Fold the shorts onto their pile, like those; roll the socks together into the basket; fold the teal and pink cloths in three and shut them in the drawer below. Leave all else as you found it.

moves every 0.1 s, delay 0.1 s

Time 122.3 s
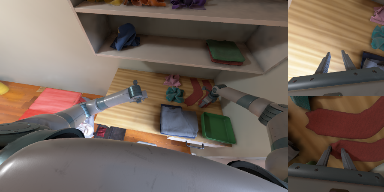C558 R640711355503600502581497559036e640596283 L491677349505594534596486524044e408634305 E510558

R502502501500500500494
R503502501
R503501500500500501494
R503501500
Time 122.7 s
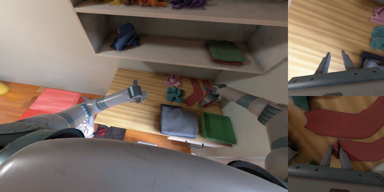C558 R641711356503600502581497559023e639596284 L491677350505594534596486524044e408634305 E510558

R503501500499500500495
R503502500
R502502500500500500494
R503502501500500500500
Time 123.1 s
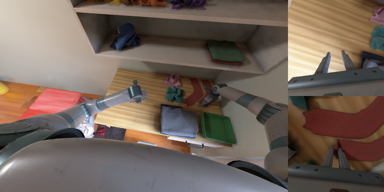C558 R642711357503600502581497559012e639596284 L491677349505594534596486524044e408634305 E510558

R502502500500500500496
R503502501
R502501500500500500495
R503502501
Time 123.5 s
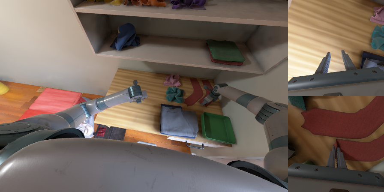C558 R643711358502600502581497559004e638596285 L491677349505594534596486524044e408634305 E510558

R503502500
R502501500
hold
hold
R500502498
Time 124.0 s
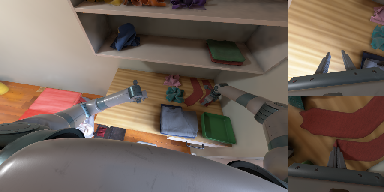C558 R643711358502600502581497559004e638597285 L491677349505594534596486524044e408634305 E510558

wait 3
R500494501504500499500
R499489502507500499500
R498481503510500499500
R497476502511499499500
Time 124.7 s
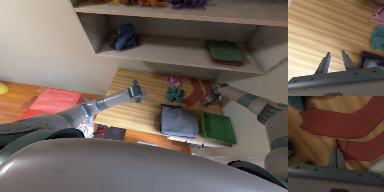C558 R643710358503600505581494559004e640595283 L491677349505594533596486524044e408634305 E510558

R496472503512499499500
R495471504512499499500
R494474506511500500500
R494477506511500499500
